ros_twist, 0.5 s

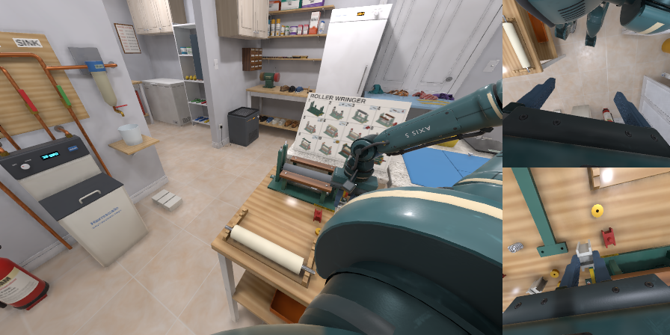R 212 -529 99, 1 0 -100, 92 40 0, 24. L 260 124 418, 0 0 -100, 0 100 0, 110. Base. Head -39 34. Camera 98 -55 510, 64 -51 -57, -62 -78 0

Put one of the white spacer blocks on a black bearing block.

right_twist: {linear: {x: 0.070, y: -0.009, z: 0.160}, angular: {x: -0.02, y: 0.00, z: -0.74}}
right_gripper: {position: 0.016}
left_twist: {linear: {x: 0.000, y: 0.000, z: 0.000}, angular: {x: 0.00, y: 0.00, z: 0.00}}
left_gripper: {position: 0.110}
cmd_vel: {linear: {x: 0.000, y: 0.000}, angular: {z: 0.000}}
head: {pan: 0.00, tilt: 0.00}
